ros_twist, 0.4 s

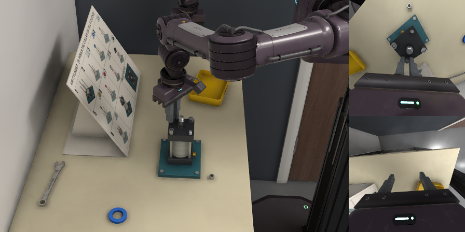R 436 -327 947, 0 0 -100, -100 0 0, 69. L 465 133 995, 0 0 -100, 66 75 0, 12. Base. Camera 424 1305 1995, 2 -76 -65, -100 -4 2

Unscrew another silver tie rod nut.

right_twist: {linear: {x: 0.000, y: 0.001, z: 0.000}, angular: {x: 0.00, y: 0.00, z: 0.00}}
right_gripper: {position: 0.069}
left_twist: {linear: {x: -0.001, y: 0.001, z: 0.000}, angular: {x: 0.02, y: 0.00, z: 1.93}}
left_gripper: {position: 0.027}
cmd_vel: {linear: {x: 0.000, y: 0.000}, angular: {z: 0.000}}
